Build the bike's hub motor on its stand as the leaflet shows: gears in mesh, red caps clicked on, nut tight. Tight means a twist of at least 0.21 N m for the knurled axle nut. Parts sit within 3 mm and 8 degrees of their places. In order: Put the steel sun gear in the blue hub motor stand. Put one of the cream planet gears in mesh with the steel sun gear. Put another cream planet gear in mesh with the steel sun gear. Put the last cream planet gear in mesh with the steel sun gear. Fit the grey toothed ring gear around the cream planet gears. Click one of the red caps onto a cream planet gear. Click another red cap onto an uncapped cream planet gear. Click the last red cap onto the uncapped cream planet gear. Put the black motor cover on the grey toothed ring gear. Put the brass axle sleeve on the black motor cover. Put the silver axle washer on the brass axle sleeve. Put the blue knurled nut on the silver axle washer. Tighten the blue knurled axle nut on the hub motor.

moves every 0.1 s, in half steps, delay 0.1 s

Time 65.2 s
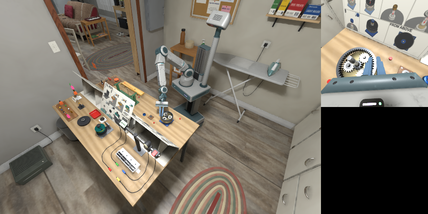C546 R499728442492566425401500511010e503632552

hold
hold
hold
hold
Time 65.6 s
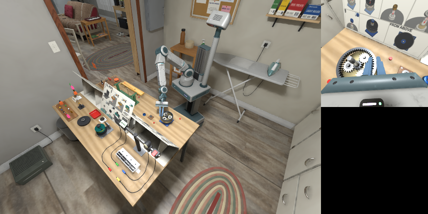C546 R499728442492566425401500511010e503631552

hold
R500498503500504500500
R501496506500508500500
R501494506500510500500
R501494506501510498500
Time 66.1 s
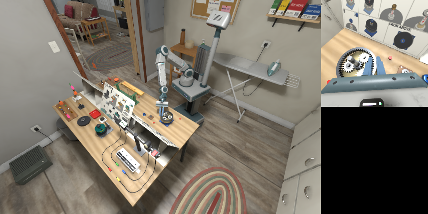C546 R499728442489566426401500514010e504630551

hold
hold
hold
R499500502
